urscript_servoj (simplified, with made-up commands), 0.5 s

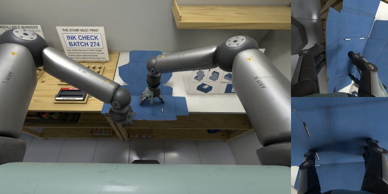R joints 92 8 -121 80 -60 6 75, 546 -36 17, 1 1 -100, 3 100 1, 126, tips 0 -76 145, 23 74 146, 0 74 147, -23 74 147. L joints 96 19 -124 129 -68 -40 17, 429 103 59, 43 -1 -90, 90 0 43, 47, tips 0 32 145, 23 -33 147, 0 -33 147, -23 -33 147. Torso joints 754. Base. Head 1 55. Camera 126 1 670, 57 1 -82, 1 -100 0
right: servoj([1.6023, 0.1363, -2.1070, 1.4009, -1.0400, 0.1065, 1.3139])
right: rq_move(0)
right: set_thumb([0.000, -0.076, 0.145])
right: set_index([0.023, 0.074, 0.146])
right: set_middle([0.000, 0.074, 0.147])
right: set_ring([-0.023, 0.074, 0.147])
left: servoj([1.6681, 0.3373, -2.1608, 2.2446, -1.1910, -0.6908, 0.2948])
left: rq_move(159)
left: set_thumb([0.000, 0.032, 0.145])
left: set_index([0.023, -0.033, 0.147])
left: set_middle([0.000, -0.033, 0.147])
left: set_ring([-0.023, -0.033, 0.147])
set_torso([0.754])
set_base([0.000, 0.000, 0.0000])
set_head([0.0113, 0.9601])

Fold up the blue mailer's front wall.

right: servoj([1.5875, 0.1343, -2.1150, 1.3949, -1.0324, 0.1062, 1.3079])
right: rq_move(17)
right: set_thumb([0.000, -0.070, 0.147])
right: set_index([0.023, 0.070, 0.148])
right: set_middle([0.000, 0.071, 0.148])
right: set_ring([-0.023, 0.072, 0.147])
left: servoj([1.7118, 0.4013, -2.1156, 2.1120, -1.1157, -0.5691, 0.0860])
left: rq_move(190)
left: set_index([0.023, -0.028, 0.146])
left: set_middle([0.000, -0.028, 0.146])
left: set_ring([-0.023, -0.028, 0.146])
set_torso([0.753])
set_base([0.000, 0.000, 0.0003])
